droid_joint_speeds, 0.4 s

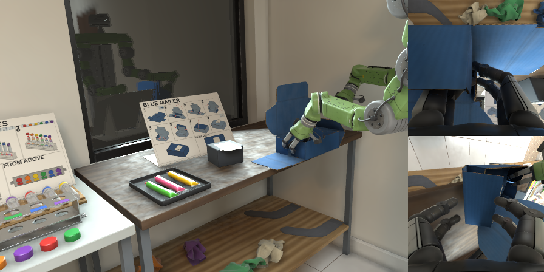R joints 28 2 62 29 83 -125 -68, 545 -269 120, 15 61 -78, -4 79 61, 64, tips 19 -39 141, 18 40 141, -18 39 141, -18 -39 141. L joints -23 -11 35 74 10 -78 -47, 566 38 36, 55 -4 -83, 8 100 0, 0, tips 18 -2 141, 18 -16 147, -18 -6 143, -18 8 144. Torso joints 721. Base. Camera -193 1085 426, 77 -59 -24, -62 -78 -7

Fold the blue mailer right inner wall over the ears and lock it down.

[0.08, 0.20, -0.31, -0.13, 0.09, 0.09, -0.26, 0.50, 0.000, 0.000, 0.000, 0.000, 0.000, 0.000, 0.000, 0.000, 0.000, 0.000, 0.000, 0.000, 0.00, 0.00, 0.00, 0.00, 0.00, 0.00, 0.00, 1.00, 0.000, 0.000, 0.000, 0.000, 0.000, 0.000, 0.000, 0.000, 0.000, 0.000, 0.000, 0.000, 0.000, 0.000, 0.000, 0.000]
